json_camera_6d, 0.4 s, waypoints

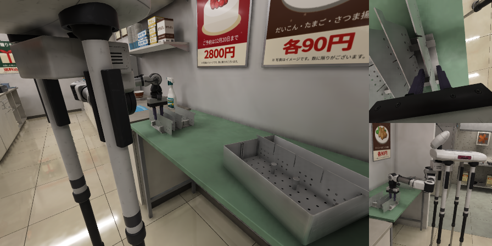R -157 -36 1024, 4 94 33, -84 21 -50, 30. Base. Camera 376, -4 -94 -33
{"arm": {"position": [-0.157, -0.036, 1.024], "rotation": [0.537, 0.257, -0.804, -0.843, 0.210, -0.496], "gripper": 0.030}, "base": [0.000, 0.000, 0.000]}

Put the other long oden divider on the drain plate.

{"arm": {"position": [-0.156, -0.030, 1.025], "rotation": [0.537, 0.257, -0.803, -0.842, 0.211, -0.496], "gripper": 0.000}, "base": [0.000, 0.000, 0.000]}
